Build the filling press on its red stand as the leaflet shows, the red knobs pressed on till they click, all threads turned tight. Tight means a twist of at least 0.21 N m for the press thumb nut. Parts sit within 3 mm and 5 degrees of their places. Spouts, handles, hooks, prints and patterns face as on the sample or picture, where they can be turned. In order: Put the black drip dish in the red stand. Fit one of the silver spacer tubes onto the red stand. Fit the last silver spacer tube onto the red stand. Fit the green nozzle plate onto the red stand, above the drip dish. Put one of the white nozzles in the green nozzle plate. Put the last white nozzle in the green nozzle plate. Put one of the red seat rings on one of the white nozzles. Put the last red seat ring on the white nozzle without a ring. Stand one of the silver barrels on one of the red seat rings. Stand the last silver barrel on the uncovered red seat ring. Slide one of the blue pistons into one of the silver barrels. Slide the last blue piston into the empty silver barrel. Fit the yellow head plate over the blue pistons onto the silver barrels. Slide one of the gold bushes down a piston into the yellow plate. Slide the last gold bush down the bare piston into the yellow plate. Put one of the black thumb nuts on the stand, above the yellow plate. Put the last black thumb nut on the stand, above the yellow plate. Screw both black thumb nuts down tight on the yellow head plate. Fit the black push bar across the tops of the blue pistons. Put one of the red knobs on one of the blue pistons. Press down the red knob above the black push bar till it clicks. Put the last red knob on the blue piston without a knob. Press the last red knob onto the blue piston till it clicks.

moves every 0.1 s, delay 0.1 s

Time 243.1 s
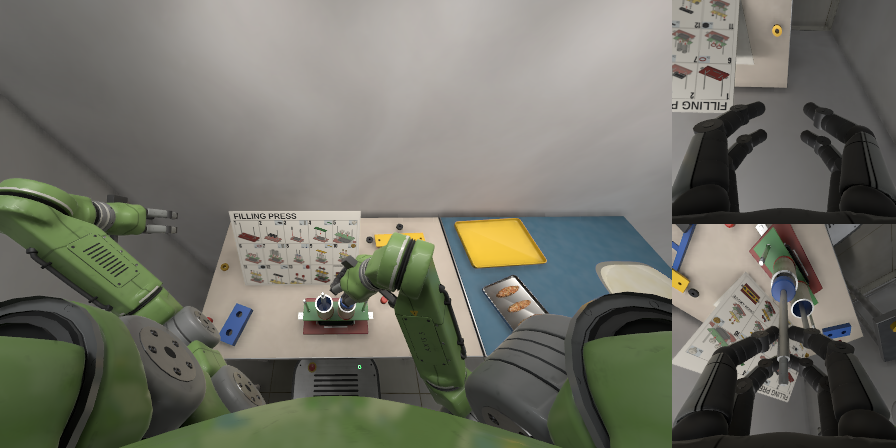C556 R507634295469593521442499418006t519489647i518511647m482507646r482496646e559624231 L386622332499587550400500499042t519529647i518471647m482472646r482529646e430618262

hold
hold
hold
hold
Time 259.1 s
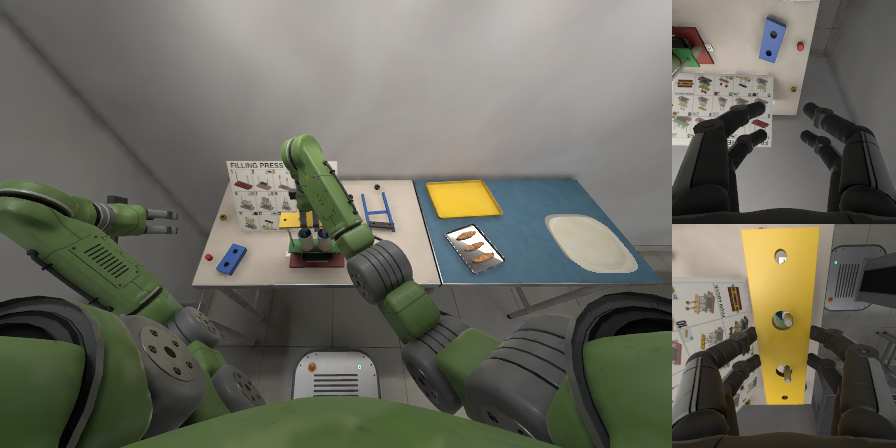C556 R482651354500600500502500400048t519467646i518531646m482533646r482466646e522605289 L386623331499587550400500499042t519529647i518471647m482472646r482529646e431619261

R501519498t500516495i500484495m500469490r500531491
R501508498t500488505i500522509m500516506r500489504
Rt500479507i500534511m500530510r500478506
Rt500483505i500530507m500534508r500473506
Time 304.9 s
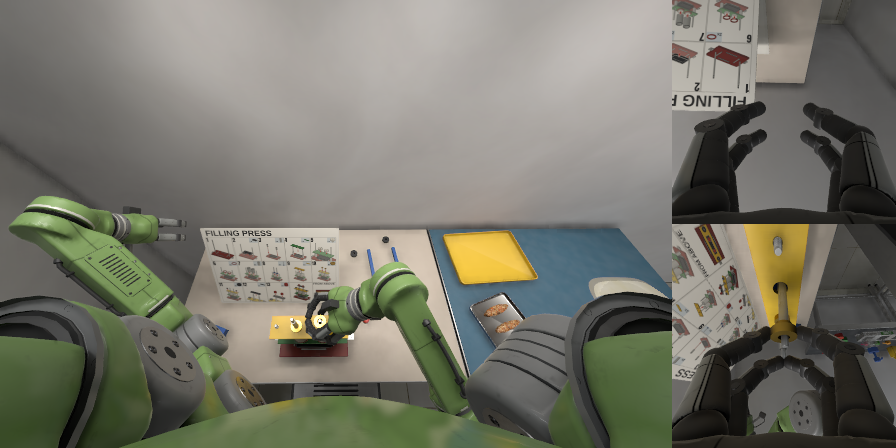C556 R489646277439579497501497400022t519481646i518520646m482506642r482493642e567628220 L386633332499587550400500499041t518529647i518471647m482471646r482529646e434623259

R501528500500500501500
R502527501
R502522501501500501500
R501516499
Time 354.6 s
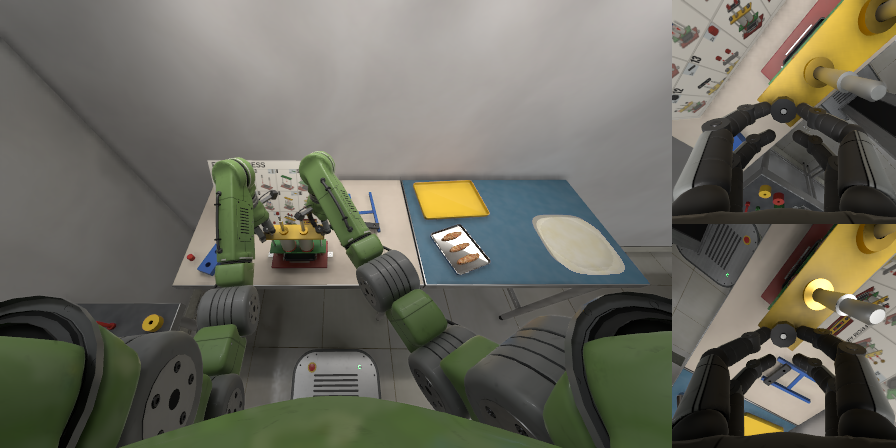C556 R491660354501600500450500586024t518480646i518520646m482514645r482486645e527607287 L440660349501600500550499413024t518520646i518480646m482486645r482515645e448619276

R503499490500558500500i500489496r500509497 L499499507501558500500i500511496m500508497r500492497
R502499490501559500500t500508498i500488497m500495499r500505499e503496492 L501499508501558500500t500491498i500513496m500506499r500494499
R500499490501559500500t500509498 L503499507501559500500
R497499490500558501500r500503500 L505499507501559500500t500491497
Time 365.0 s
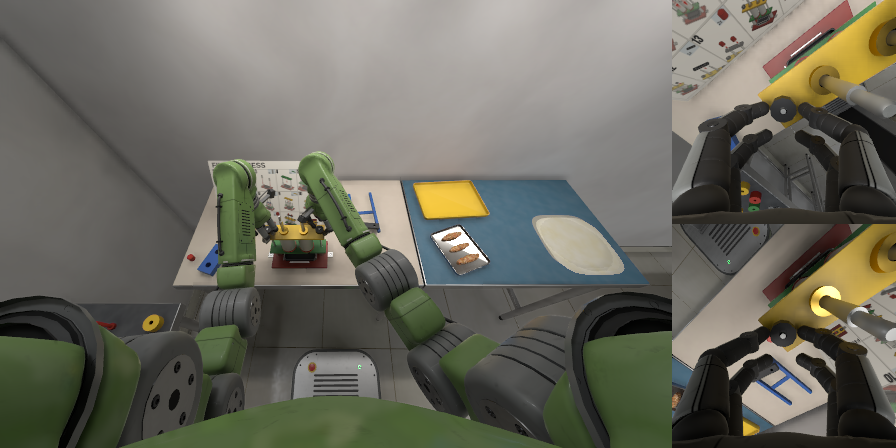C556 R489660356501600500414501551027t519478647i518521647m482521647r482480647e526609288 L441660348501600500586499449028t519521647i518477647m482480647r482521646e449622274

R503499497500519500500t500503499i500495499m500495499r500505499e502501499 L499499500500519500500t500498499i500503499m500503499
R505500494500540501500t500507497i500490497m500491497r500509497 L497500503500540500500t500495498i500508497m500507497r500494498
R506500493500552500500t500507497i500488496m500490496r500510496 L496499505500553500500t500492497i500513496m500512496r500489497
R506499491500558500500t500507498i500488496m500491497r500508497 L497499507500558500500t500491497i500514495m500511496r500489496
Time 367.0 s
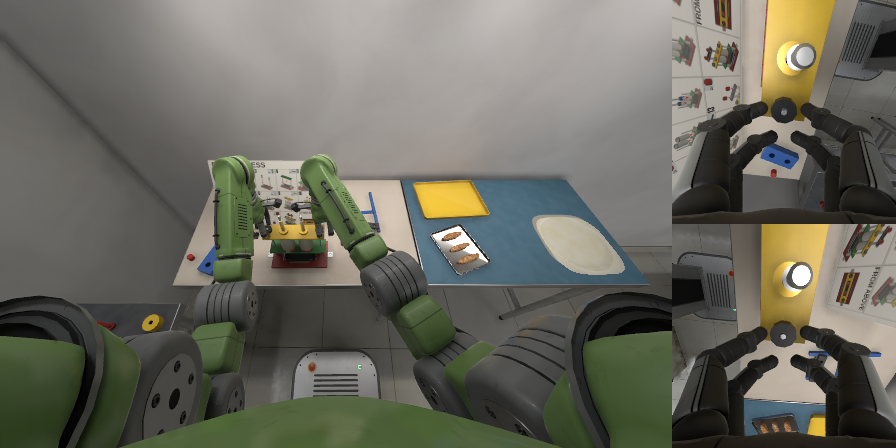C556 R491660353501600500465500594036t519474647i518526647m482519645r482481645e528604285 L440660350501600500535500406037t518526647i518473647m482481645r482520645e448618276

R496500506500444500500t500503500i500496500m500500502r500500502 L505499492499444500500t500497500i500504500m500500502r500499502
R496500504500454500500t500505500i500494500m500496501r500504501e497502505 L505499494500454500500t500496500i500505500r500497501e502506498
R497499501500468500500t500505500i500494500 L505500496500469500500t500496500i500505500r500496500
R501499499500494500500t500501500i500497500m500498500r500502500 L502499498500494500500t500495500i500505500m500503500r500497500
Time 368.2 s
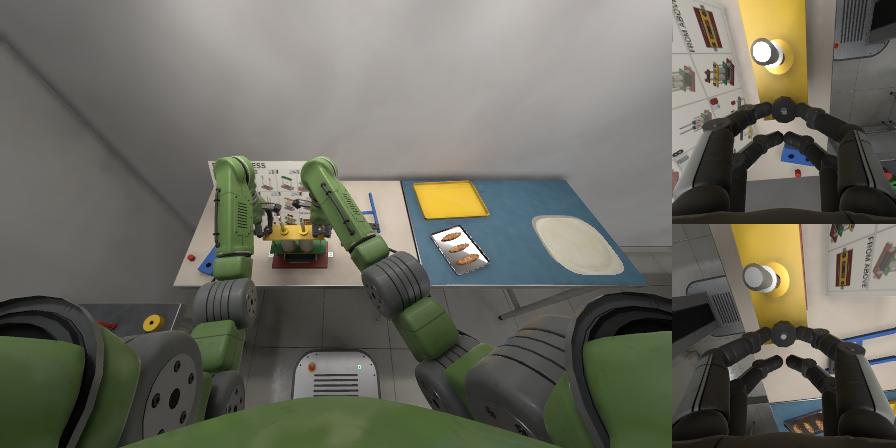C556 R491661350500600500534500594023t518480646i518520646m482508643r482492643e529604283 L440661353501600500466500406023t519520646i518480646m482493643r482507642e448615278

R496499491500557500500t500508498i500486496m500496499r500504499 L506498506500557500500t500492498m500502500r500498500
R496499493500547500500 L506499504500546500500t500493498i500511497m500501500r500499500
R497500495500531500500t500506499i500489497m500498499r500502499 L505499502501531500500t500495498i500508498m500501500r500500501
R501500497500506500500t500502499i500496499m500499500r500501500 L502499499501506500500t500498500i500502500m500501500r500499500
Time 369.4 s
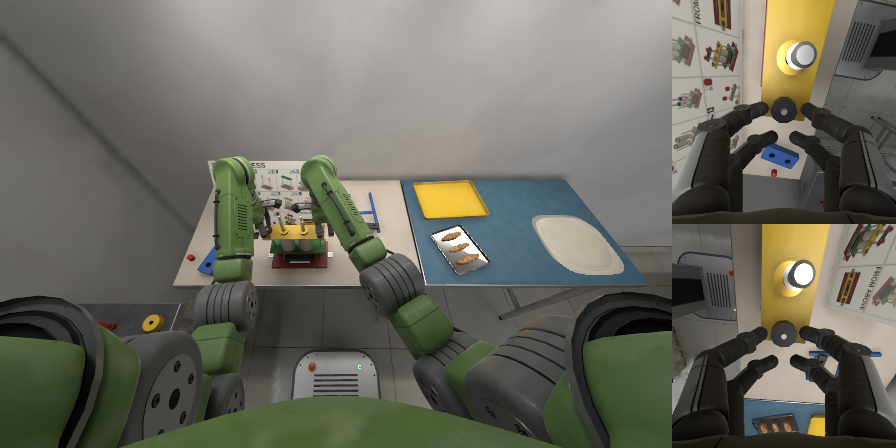C556 R491661353501600500465500594036t519474646i518526646m482519645r482481645e528607286 L440661350500600500535500406036t519526646i518474647m482481645r482519645e448618275

R497499506500443500500m500500502r500500502 L506499492499443500500t500498500i500503500m500500502r500500502
R496500504500453500500t500505500i500495500m500497501r500503501 L506499493499454500500t500495500i500505500m500503501
R497499502500469500500t500505500i500495500 L505499496500469500500i500505500
R500499499500495500500t500505500i500495500m500497500r500503500e499504503 L501499498500495500500t500495500i500505500m500503500r500497500
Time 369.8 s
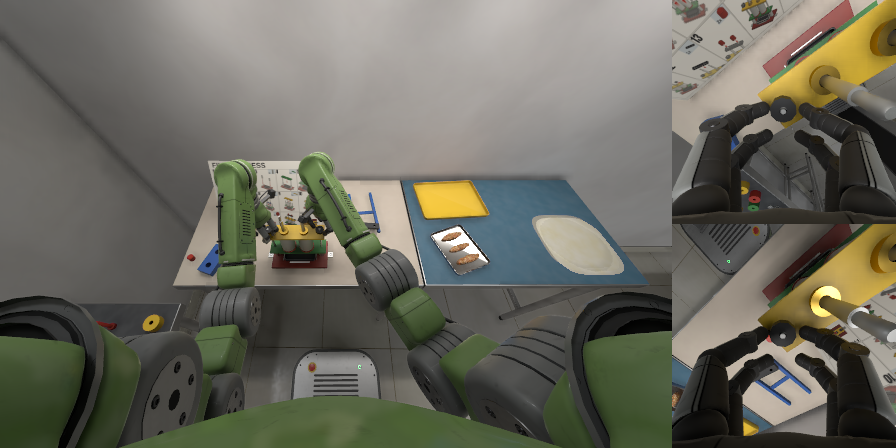C556 R489661356501600500414501551029t519477647i518523647m482520647r482480647e526609288 L441660348500600500586500449028t519522646i518477647m482480647r482520647e449622275

R503499496500519500500t500501499i500498499m500498499e502504499 L498499500500519500500t500499500i500504499m500503499r500497499
R505500494500540500500t500505498i500495498m500493498r500506498 L496500503500540500500t500496498i500508497m500508497r500493497
R506499492500553500500t500508497i500489496m500489496r500511496 L496500505500553500500t500494497i500510496m500509496r500491496
R505499491500558500500t500509497i500488496m500488496r500512495 L497499506501558500500t500494498i500510497m500509497r500491497
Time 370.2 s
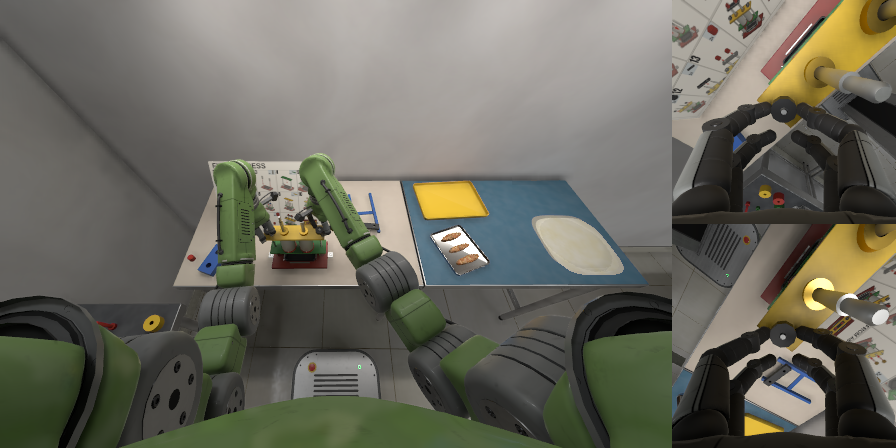C556 R491661354501600500450501587024t519480646i518520646m482514645r482486645e527609286 L440661349500600499550499414024t519520646i518480646m482487644r482514644e448620276

R504499491501558500500 L499499507501559500500t500494498i500511497m500506498r500493498
R502499490501558500500t500509497i500487496m500495498r500506498 L501499508500558500500t500493498m500504499
R500499490500559500500m500497499 L503498507500558500500t500491498i500513496m500504499r500496499
R498499490500559501500t500508498r500503500 L505498507501559500500
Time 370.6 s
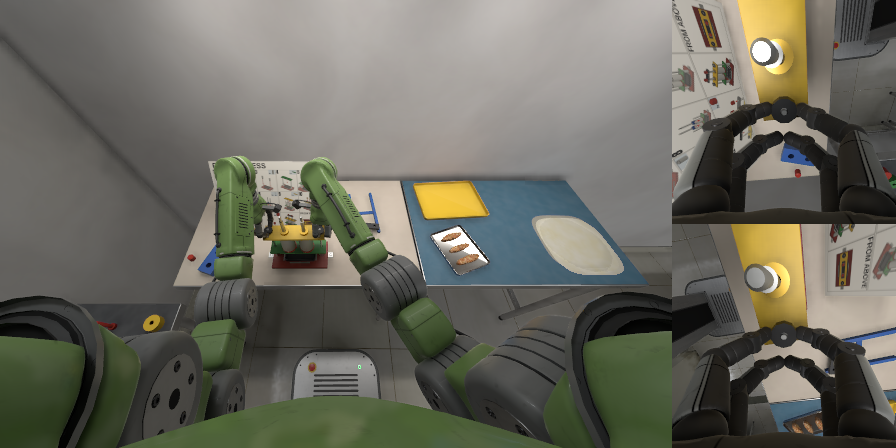C556 R491661350501600500535500594022t519481646i518520646m482507643r482494642e529605283 L440661353501600499466500406023t519519646i518480646m482493643r482507642e448616278

R496499491500556501500 L506499506501557500500t500491497m500503499
R496499493500546500500e498497498 L506499504501546500500t500492497i500511497m500501500r500499500
R497499495500534500500t500506498i500489497m500499500r500499500 L505499502501533500500t500494498i500508498m500499501r500501501
R499499497500518500500t500504499i500492498m500502501r500497501 L504499500500518500500t500495498i500506498m500497501r500503501
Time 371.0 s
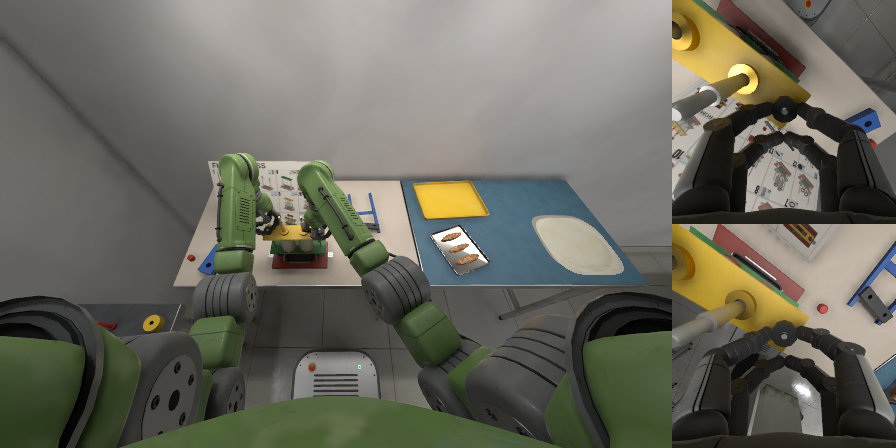C556 R489661348500600500587500550023t519481646i518520646m482507643r482494643e529603281 L441661355501600500414500450023t519520646i518481646m482493643r482507643e449612279

Rt500502499i500494498m500504501r500495501 Li500505499r500503502
R501500498i500495499m500505502r500495502 Lt500496499i500503499m500496502r500505502
Rt500501500i500496499m500505502r500495502
R501499498500498500500m500502501r500499501 L501499498501498500500t500497499i500503499m500498501r500502500
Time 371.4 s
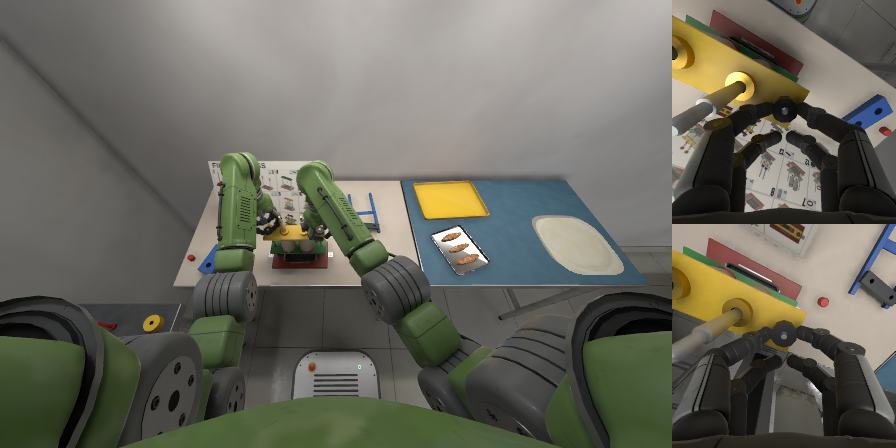C556 R489661348500600500589500545024t519480646i518520646m482512645r482488645e529602281 L442661355501600500411500454024t519521646i518480646m482489645r482512645e449612280

R503499499500487500500t500501500i500499500m500499499r500501499 L499499498500488500500t500499500i500501500m500501500r500499500
R504500500500474500500t500500499i500501500m500498499r500502499 L498499496500475500500t500501500i500499500m500501499r500498499e499497500
R505500503500459500500t500499500i500501500m500499499r500501499 L497499494500459500500i500499500m500500499r500499500e499499496
R506499505500447500500t500498500i500501500m500501500r500499500 L496499492500447500500t500502500i500498500m500499499r500501500
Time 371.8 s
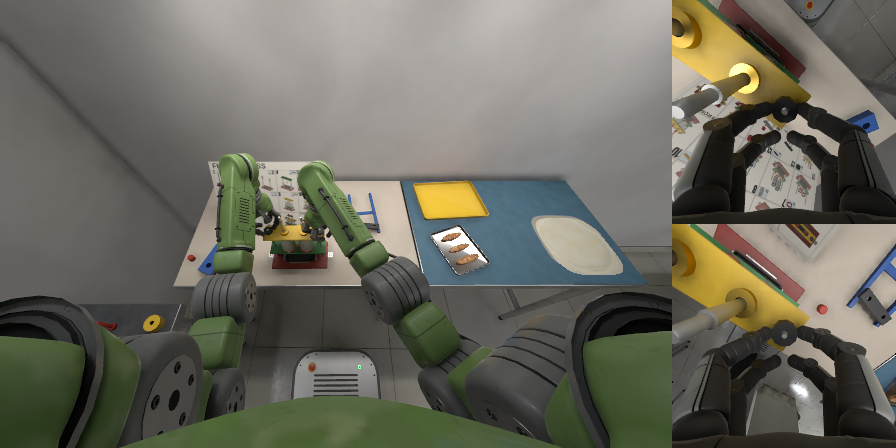C556 R490661349501600500567500574027t519479646i518523647m482511644r482489644e529604282 L440661354501600500433500426027t519522647i518479647m482490644r482511645e448612278

R505499507500442500500t500497500i500501500m500502500r500497500 L497500491500442500500t500502500i500497500m500497500r500503500
R503498508500442500500t500495500i500504500m500508501r500492501 L498499491500442500500t500504500i500496500m500492501r500508501
R501500508499442500500t500497500i500503499m500511501r500489501 L500500490499442500500t500502500m500489502r500511501
R499499508500442500500i500501500m500510502r500490502 L502499490499442500500i500498500m500490502r500510502
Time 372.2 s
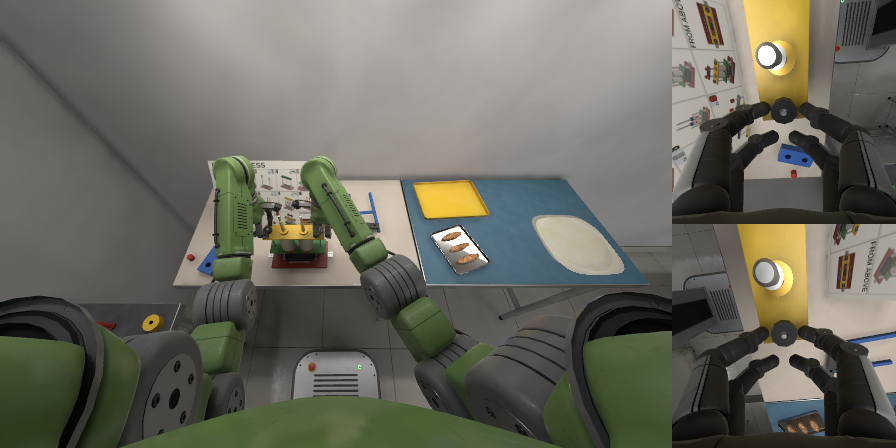C556 R491660352501600500487500599034t519475646i518525647m482517645r482483645e528606285 L439660351501600500513500401034t519525647i518475647m482483645r482517645e448617276

R498499507500441500500m500507501r500493501 L504499491500441500500m500492501r500507501
R497500505500443500500t500502500i500498500m500499501r500501501 L506499492500443500500t500497500i500503500m500501501r500498501
R496499504500454501500t500505500i500495500m500497501 L506499494499454500500t500495500i500505500e502505499
R497499502500469500500i500495500 L504499496499469500500t500495500i500505500
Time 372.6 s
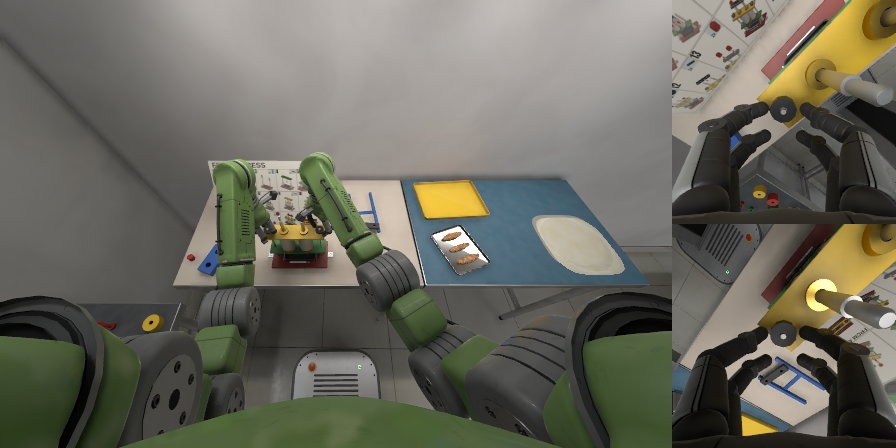C556 R490660355500600500419500559031t519477646i518524647m482521646r482479646e526609288 L441660348501600500581499441030t519523647i518476647m482479646r482521647e449621275

R500499499500494500500t500505500i500495500m500497500r500503500e499503502 L501500498500495500500t500495500i500502500m500503500r500497500
R503499497500519500500t500502499i500497499m500497499 L499500501500520500500t500497498i500505498m500504498r500496498
R505500494500540500500t500505498i500493497m500492497r500507498 L497499503500540500500t500495498i500510497m500509497r500491497
R506500492501553500500t500509497i500488496m500488496r500511496 L496499505501552500500t499493497i500515495m500511496r500488496
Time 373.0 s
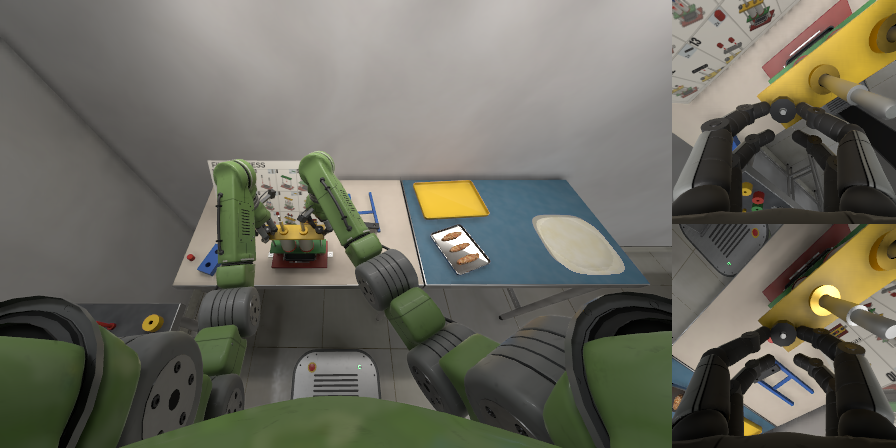C556 R490660355500600500432501574026t519478646i518521646m482517646r482482646e527608287 L441660348501600499567499426025t519520646i518478646m482484645r482516645e449620275

R505499491501558500500i500488496m500490496r500511496e504497493 L496499506501557500500i500513496
R503499490500559500500t500510497i500487496m500492497r500508497 L498499507501559500500t500491497i500513496m500507498r500493498
R501499490500559500500i500486496m500496499 L500499508501559500500i500513496
R500499490500558500500t500510497 L502499507501559500500t500490497
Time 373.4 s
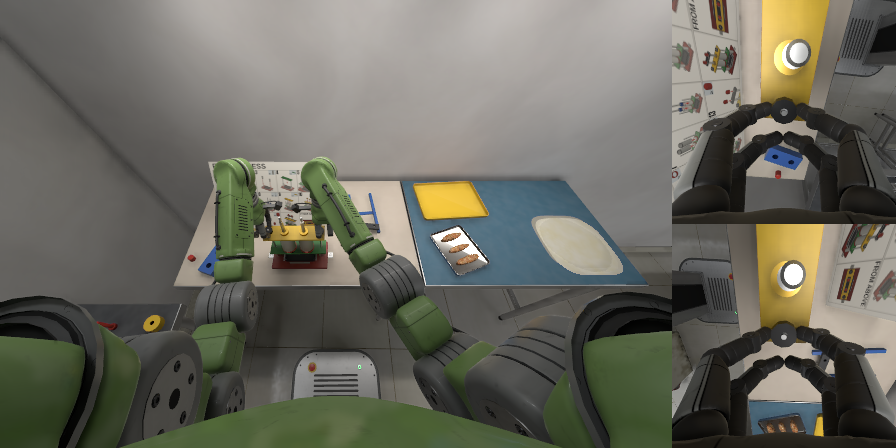C556 R492662351501600500513500599024t519480646i518520646m482507642r482492642e528607284 L439662352501600500487500401023t519519646i518480646m482492643r482507643e448617277

R497499491500558500500i500485495r500502500 L504499507501559501500t500491498m500501500
R496499492500556500500t500509497i500486495 L506499506501556501500t500492498i500511497m500500501r500499500
R496499493501547500500t500508497i500487496m500500501r500500501 L506499504500546500500t500493498i500509497m500498501r500501501
R498499495501532500500t500505498i500491497 L505499502500531500500t500495499i500506499r500502501
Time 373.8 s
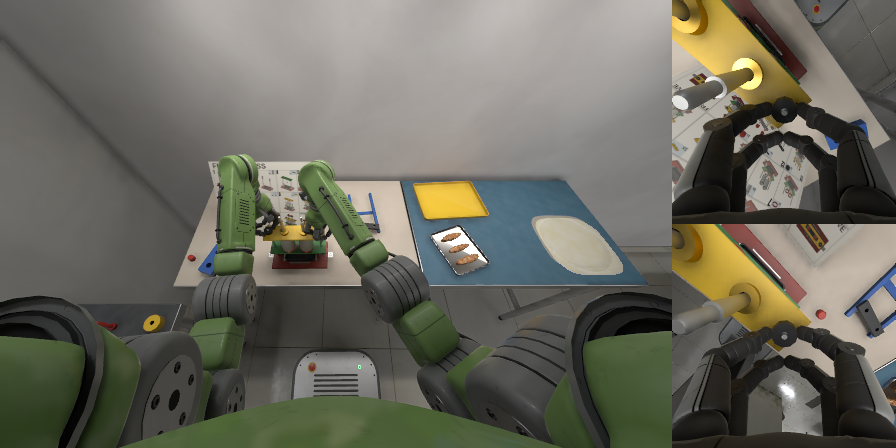C556 R490662348501600500581499559024t519480646i518521647m482507643r482493643e529603281 L441662355500600500419500441023t519520647i518481646m482492644r482507643e449613279

R500499498500506501500t500502500i500497500m500500499e500504501 L502499500500506500500t500498500i500502500m500500499r500501500e500495501
R503499500500480500500t500499500i500501500m500500499r500500499 L499499497500481500500t499500500i500499500r500500499
R506499503500460500500t500499500i500501500m500501499r500499499 L496499494500460500500t500501499m500500499r500500499
R506500505500448500500t500498499i500501499m500502500r500498499 L496500493500447500500t500501499i500498499m500498500r500502500
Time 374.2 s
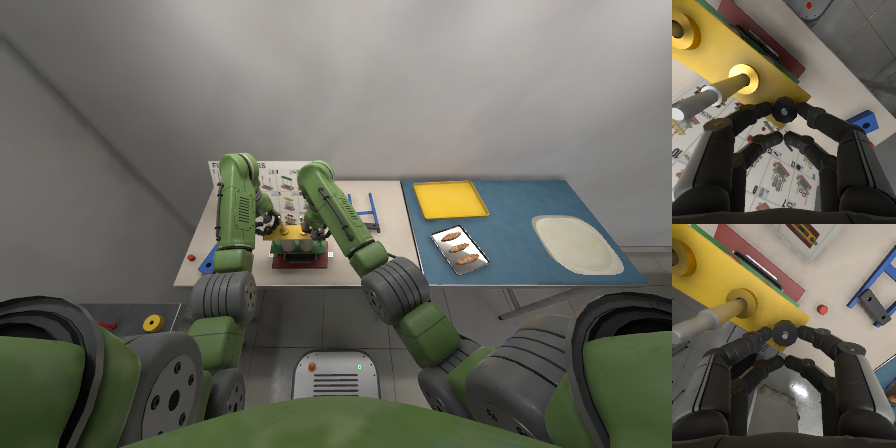C556 R490661349501600500567500574027t519479646i518522647m482507642r482492643e529604282 L440661354501600500432500426027t519522647i518479647m482492643r482507643e448612279

R505500507500442500500t500497500i500502499m500503500r500497500 L497500492500442500500t500502499i500498499m500497500r500503500
R503499508500441500500t500495500i500505499m500508501r500492501 L498499491500441501500t500505500i500494499m500491501r500509501e500509494
R501499508500441500500i500504500m500513503r500488503 L500499490500441500500i500495500m500488502r500513502
R499499507500442500500i500502500m500513503r500488503 L502499489500441500500t500502500i500498501m500488503r500513503
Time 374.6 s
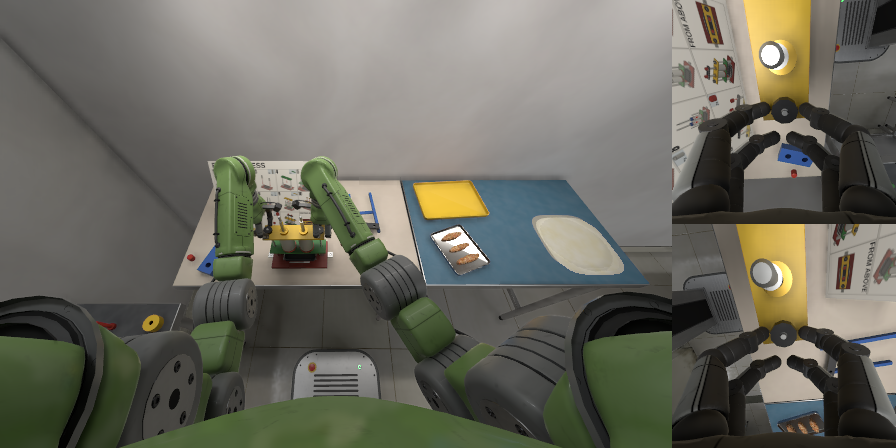C556 R491660352500600500486500599035t519475646i518526646m482514643r482485644e528607285 L439660351501600500513500401035t519526646i518474646m482484644r482515644e448616276

R498499507500442500500t500500501i500499501m500510503r500491503 L504499490500441500500m500491503r500510503
R497499506500444500500t500502501m500500502r500500502 L505499492499444500500t500498500m500499502r500500502
R496499504500453500500t500505500i500496500 L506499494499454500500t500496500i500505500m500503501
R497500502500468500500t500506500i500495500r500504501 L505499496500469500500t500496500i500505500r500495500
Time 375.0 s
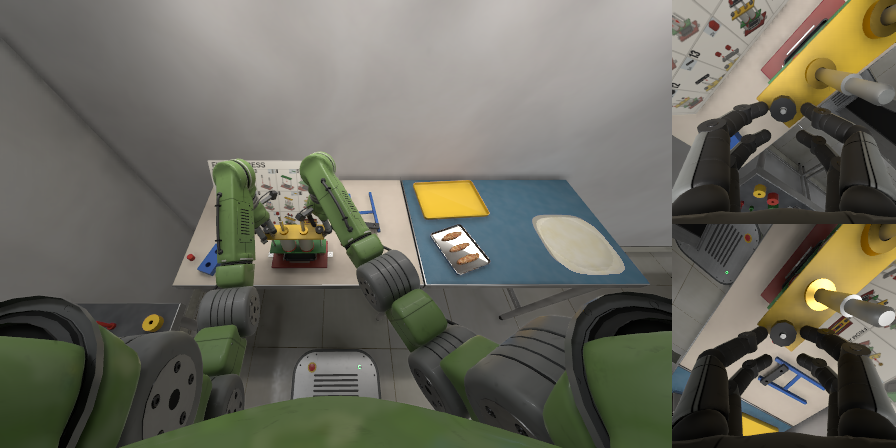C556 R490660355500600500419500559032t519476647i518525647m482521647r482479647e526609288 L441660348501600500581499441033t519524646i518475647m482478646r482521647e449621275

R500499499500494500500t500506500i500494500m500497500r500503500 L502500499500495500500t500496500i500505500m500504500
R503499496500519500500t500501500i500495500 L498499501500519500500t500496500i500500499m500502500
R505500494500540500500t500504498i500496498m500495498r500505498e503500496 L496499503500540500500t500499500i500504499m500503499r500497499e499490504
R506499493500553500500t500503499i500497500m500499500r500501500 L496499504500553500500t500496498i500509497m500507497r500492497
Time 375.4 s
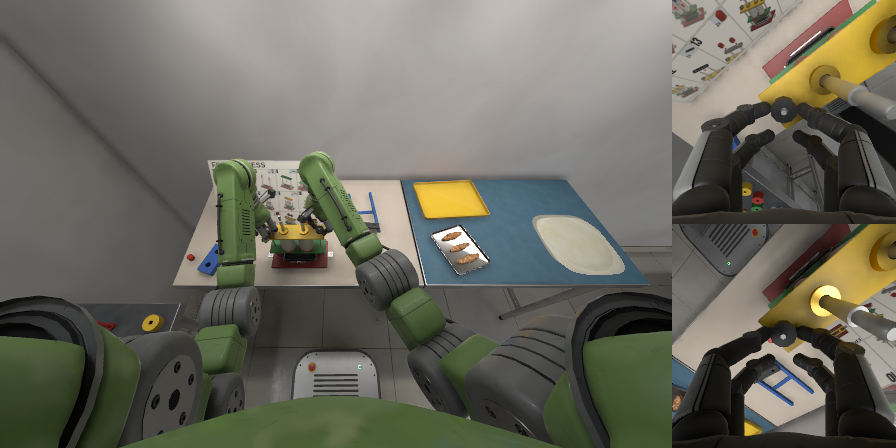C556 R490661354500600500433501574025t519479647i518520647m482518646r482482647e527609287 L440661348501600500567499426027t519521647i518478646m482482646r482518646e449621275

R505499491501558500500t500504499i500497499 L497500506501557500500t500493497i500514496m500512496r500487496
R503499490501559500500i500495499m500498500r500502500 L498500507501558500500t500493497r500489496
R501500490500558500500t500507498i500490497m500492498r500508497 L501499508500559500500t500493498i500514496m500508498r500492498
R499500490500558500500t500509497i500487496m500489496r500511496 L503499507500559500500t500492498
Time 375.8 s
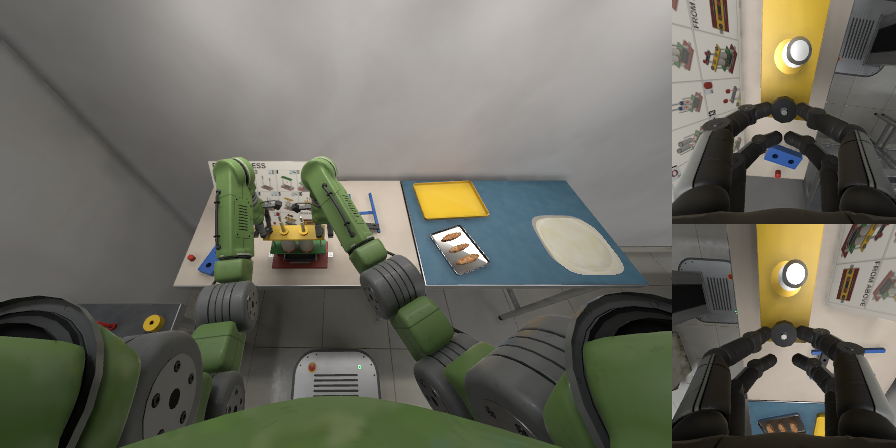C556 R492661351500600500513500599024t518480647i518520647m482515646r482485646e529606284 L439661352501600499487500401023t519519645i518480646m482492643r482507642e448617278

R498499491500559500500t500507497i500489496m500493497r500507497 L505499507501558500500
R496499492500557500500t500505498i500492497m500500499r500501499 L506499506501556500500m500502499r500498499
R496499493500546500500t500503499i500494498m500504502r500496502e499496498 L506499503501547500500t500493498i500511497m500501500r500499500
R497499495500531500500t500502500i500496499m500504502r500496502 L505499502500532500500t500495499i500507498m500500499r500501500
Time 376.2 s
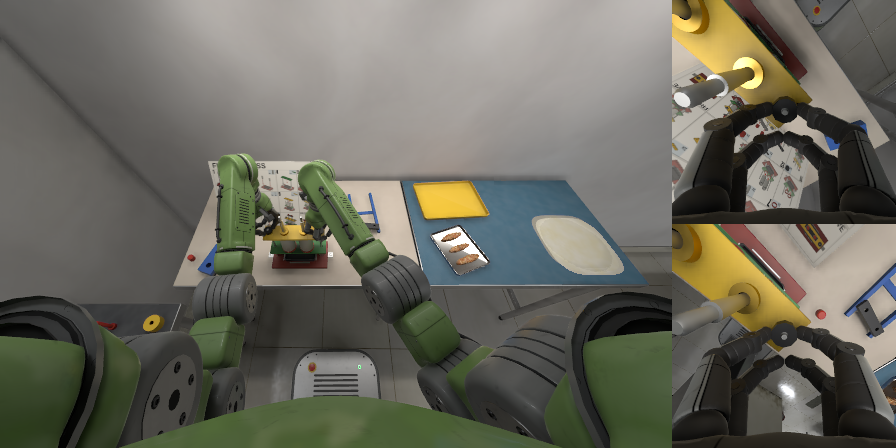C556 R490661348501600500581500559024t518480646i518521647m482510644r482491644e529603281 L441661355501600500419500441023t519520646i518481646m482493643r482506643e449613279

R500499498500506501500t500501500i500498500m500499500r500501500 L502499499500506500500t500498499i500503499m500501500r500501500
R503499500500481501500t500499500i500499500 L498499497500481500500t500501500i500499500m500499500e499498499
R506500503500460500500i500501500m500498499r500502499 L496500494500460500500r500501500
R506500505500447500500t500498499m500501499r500499499 L496500492500447500500t500502500i500498500m500498500r500502500
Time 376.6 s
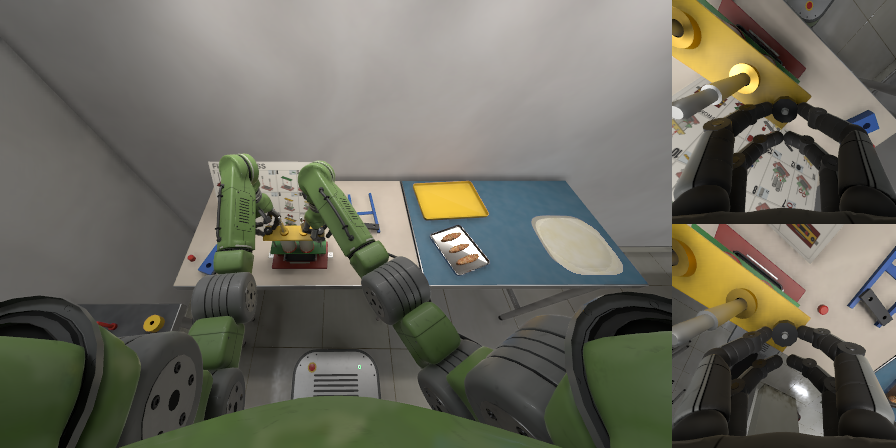C556 R490662349500600500567500574026t518479647i518522647m482510644r482491644e529604282 L440662354501600500433500426026t519522646i518480646m482492643r482508643e448613279

R505499507500443500500t500497500i500502500r500497500 L497500491500442501500t500502500i500498500m500497500r500503500
R503499508500442500500t500494500i500505500m500508501r500491501e498511508 L498499491500441501500t500505500i500495500m500492501r500508501e500506499
R501500508500441500500t500495500i500504499m500512502r500488502 L500499490500442500500t500503500i500495499m500487502r500513502
R499499507500441500500t500498500i500502499m500512502r500488502 L502499490500442500500t500501500i500497500m500487503r500513503
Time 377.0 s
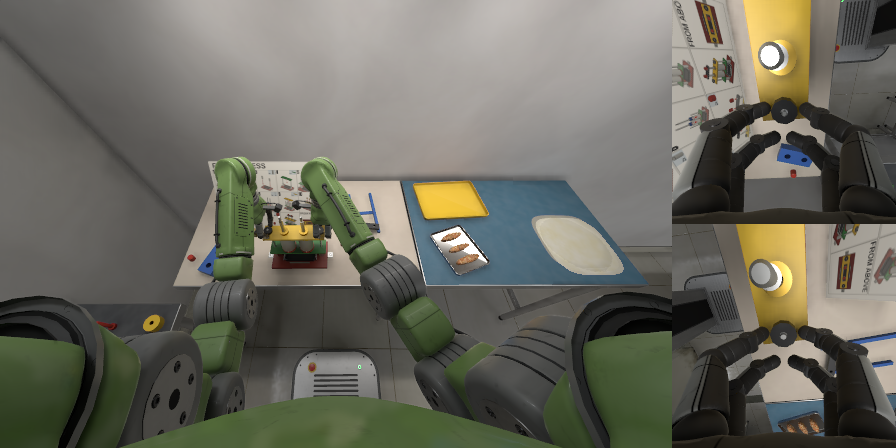C556 R492661352500600500486501599036t518474647i518526647m482516644r482484645e528607285 L440661351501600500513500401035t519526646i518475646m482485644r482515644e448616276

R497498507500442500500m500509502 L504499491500441500500r500510502
R497499506500444500500t500503500i500497500m500500501r500501501 L505499492500443500500t500498501i500502501m500500502r500500502
R497499504500453501500t500505500i500496500m500497501r500503501 L505499494500454500500t500496500i500504500m500503501r500497501
R497500502500468501500t500505500i500496500 L505499496500469500500t500495500i500505500m500504500
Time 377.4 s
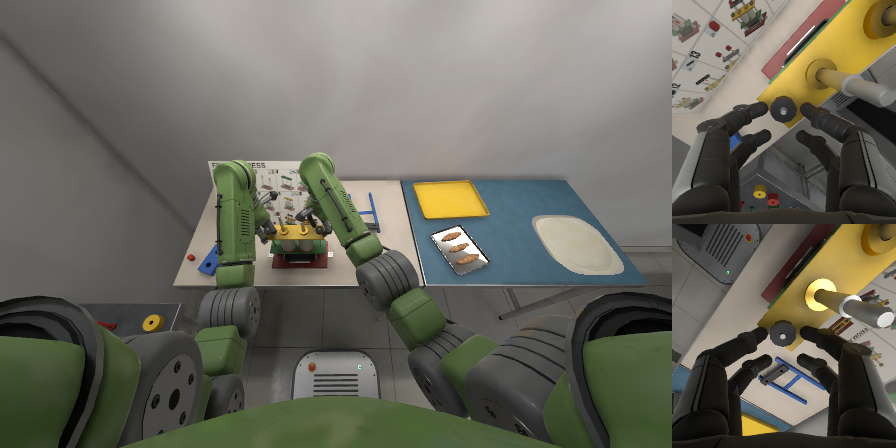C556 R490661355500600500419500559032t518476647i518524646m482521646r482479646e526609288 L441661348500600500581500441032t519524647i518475647m482479647r482521647e449622274

R500499499500495500500t500505500i500495500m500497500r500503500 L502499498499495500500t500494500i500505500m500503500r500497500
R503499496501520500500t500499500i500496500m500498500r500502500 L498499501500519500500t500498500i500502500m500501500r500499500
R505499494501540500500t500502499i500498499r500502499e503501496 L496499503500540500500t500497499i500506498m500506498r500494498
R506500492500552500500t500506498i500494498m500494498r500507498 L496499505500553500500t499494497i500510496m500510496r500490496
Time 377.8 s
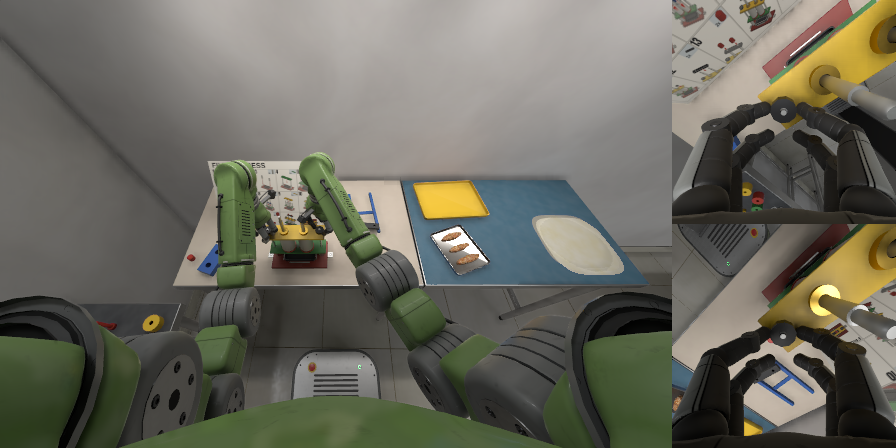C556 R490661355500600500433500574026t518478647i518521646m482519646r482482646e527610287 L440661348500600500567499426026t519520647i518478647m482482646r482518646e449621275

R505500491500557500500t500509497i500490496m500490496r500510496 L497500506500558500500t499492496i500513495m500513495r500487495
R503500491500559500500i500489496m500489496r500510496 L499500507501558500500t500493497i500512496
R501499490500559500500t500508497i500488496r500507497 L501499508501558500500t500492497i500513496m500506498r500494498
R500499490500559500500i500489497 L502499508501559500500t500492498m500503500
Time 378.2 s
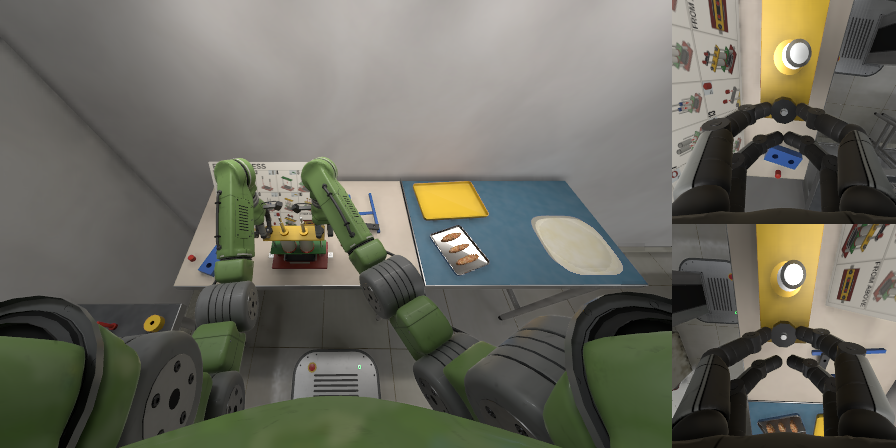C556 R491662351500600500514500599023t518480646i518520646m482508643r482492642e529607284 L439662352501600500487500401023t519519646i518480646m482493642r482507642e448617277

R498500491500558500500r500501500 L504499507501559500500r500498500
R496499492500556500500t500507498 L506499506500556500500i500511497
R496499493500547500500 L506499504500546500500
R497500495500534500500e499498499 L505499502501534500500t500493498i500509498m500500499r500499500
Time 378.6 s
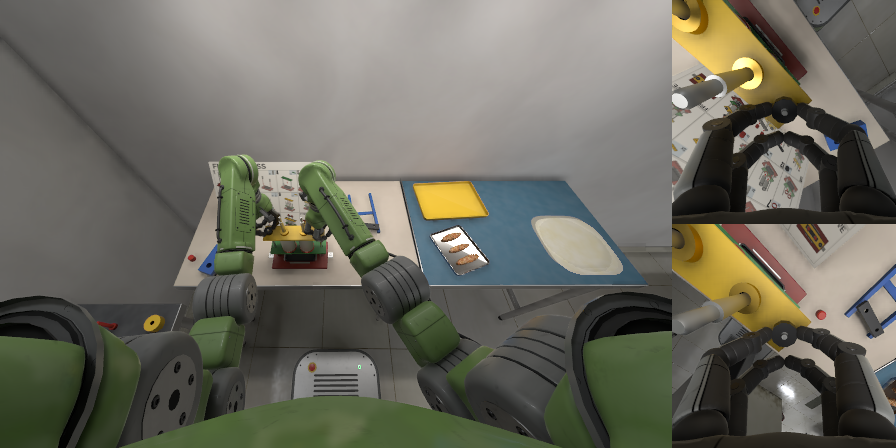C556 R490662348500600500581500559023t518481646i518520646m482507642r482492642e529603281 L441662355501600499420500441023t519520646i518481646m482493643r482507643e449613280

R499500497500518500500 L503499500501518500500t500494498i500507498m500498500r500501500
Li500506499m500497501r500503501
R501499498 Lt500496499i500504499m500496502r500504502
L501499499500500500500t500497499i500503499m500495502r500505502
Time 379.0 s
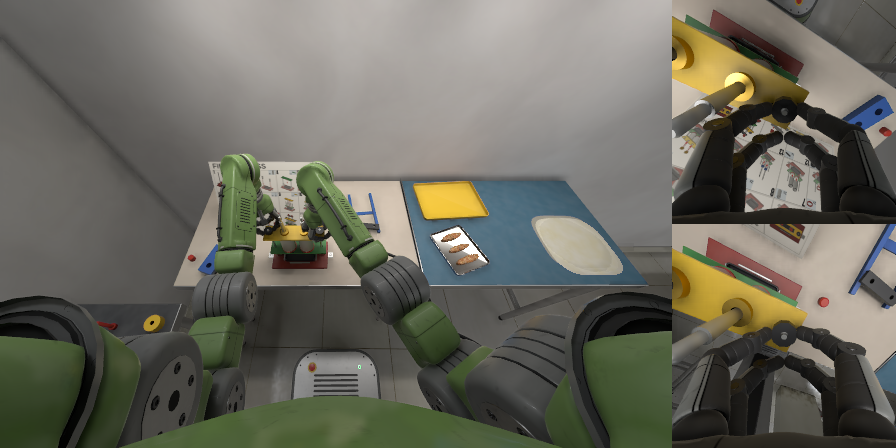C556 R489662348501600500589500545023t518481646i518520646m482507642r482492642e528603281 L442662355501600500411500454024t519520646i518480646m482491644r482509644e449612279

hold
hold
R503500499500488500500t500505498i500491497 L500499498500489500500t500497499i500502499m500499500
R504500500500474500500t500502499i500497499 L498499497500475500500t500499500i500501500m500501500r500499500
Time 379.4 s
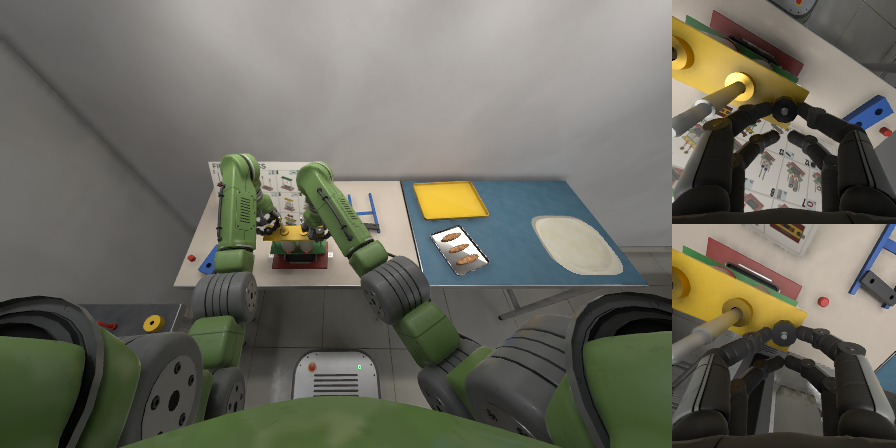C556 R490662348501600500586500551023t518481646i518520646m482507642r482492642e529603281 L441662355501600499414500449024t519520646i518480646m482487645r482512645e449613279

R506499502500460501500t500499500i500501500m500501500r500499500 L497499495500462501500t500501500i500499500m500501500r500499500e499501497
R506499505500449501500t500498500i500501500m500502500r500498500 L497499493500452501500i500499500m500499500r500501500e499502495
R505499507500445500500t500497500i500501500m500503500r500497500 L497500491500447500500t500502500i500498500m500498500r500502500
R503499507500444500500t500498500i500501500m500503500r500497500 L498499491500445500500t500502500i500498500m500497500r500503500
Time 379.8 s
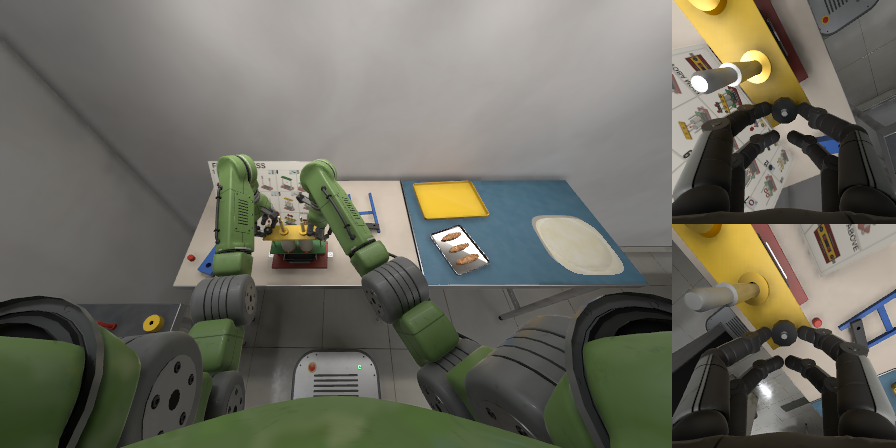C556 R491660350500600500533500594028t518478646i518523646m482509642r482491642e529605283 L440660353500600500464500407028t519522647i518478647m482487645r482513645e448613278

R501499508500444500500t500496500i500504500m500504501r500496501 L499499492500446500500t500504500i500495500m500493500r500507500
R499500507500443500500t500498500i500503500m500511502r500489502 L501500491500446500500t500502500i500497500m500490501r500510501
R498499507500443500500m500512503r500488503 L503500491500446500500m500491501r500510501
R497499506500446500500t500499500m500511503r500489503e497501506 L504499491499448500500m500494501e501507497
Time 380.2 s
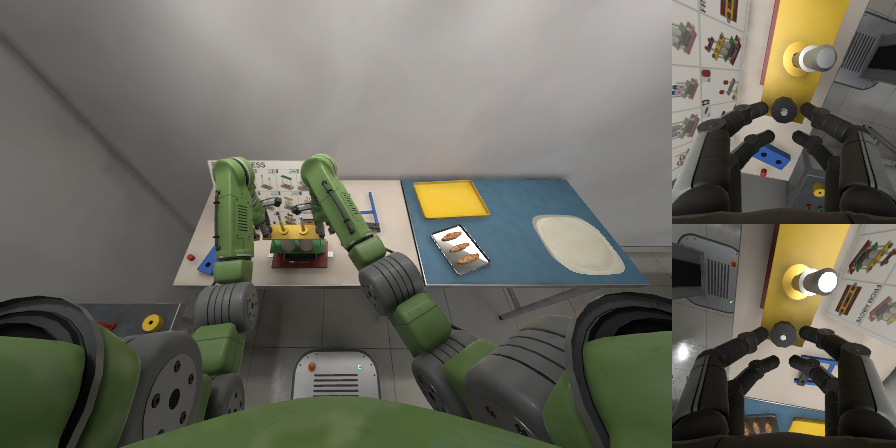C556 R491660354500600500451501587034t518475646i518525646m482518644r482482644e527608286 L440660349501600500544500410035t519525647i518474647m482478646r482522646e449619275

R497499504500456500500m500507502e498498504 L504499493499457500500e501504498
R498499502500468500500t500501501i500498501m500500502r500500502 L504499496500469500500t500497500i500503500m500501501r500498501
R499499500500483500500t500507501i500492501m500497501r500504501 L503499497500484500500t500492500i500508500m500508501r500492501
Rt500510500i500490500 L502499498500495500500t500498500i500503500m500502500r500498500
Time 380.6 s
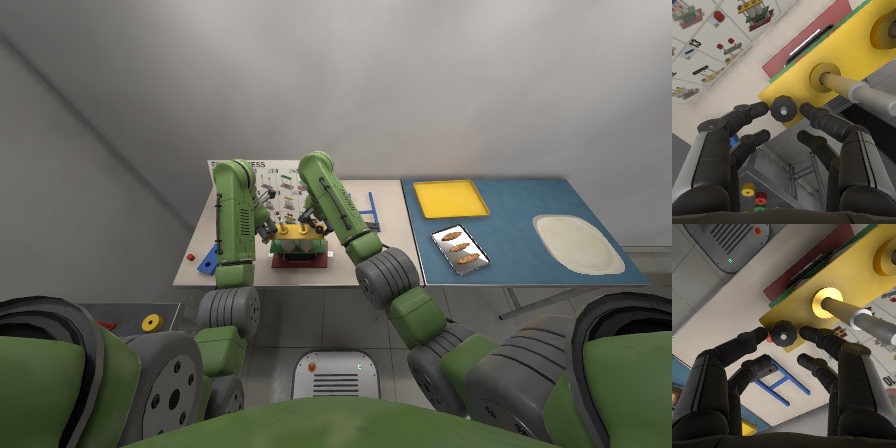C556 R490660356501600500415501553030t518477647i518524647m482522647r482478647e526607288 L441660348501600500580499440029t519522647i518477647m482478647r482522647e449620274

Rt500505500i500494500m500495500r500505500 Lt500492497i500512496m500511496r500489496
R501500499t500500499i500499499m500495500r500505500 Lt500487495i500521492m500518492r500482492
Rt500505499i500493498m500496499r500504499 Lt500482493i500527489m500523490r500477490
Rt500513496i500483494m500487495r500513495 L501499499i500526489m500516493r500484493
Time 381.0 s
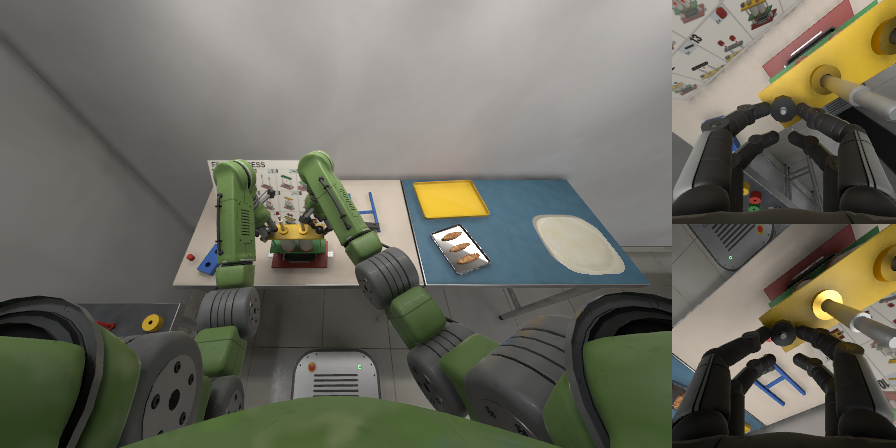C556 R490660355501600500415501553026t518478647i518521647m482517647r482483647e526607288 L441660348501600500581499441024t519519646i518479646m482494641r482506641e449620274

Rt500520493i500474489m500479490r500521490 Lt500482493i500528489m500511496r500489496
Rt500522491i500471487m500479489r500521489
Rt500522491i500470487m500486493r500515493
Rr500512494 Li500528488
hold
Rr500512494
L501499499500501500500
